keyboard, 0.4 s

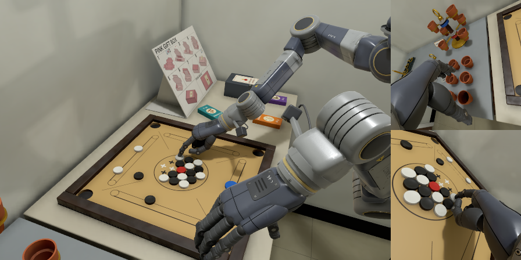R 40 595 767, -16 99 0, -99 -16 3, 0, tips 33 78 95, 29 109 121, 5 41 64, -10 37 59, -22 37 54. L 87 387 295, 0 100 0, 99 0 15, 96, tips 15 12 123, 21 -106 124, 4 -106 125, -13 -107 122, -28 -104 102. Base. Camera 614, 3 54 84, 100 -5 0

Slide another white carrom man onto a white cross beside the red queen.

R> a29 r13 w6 index -1 2 -1
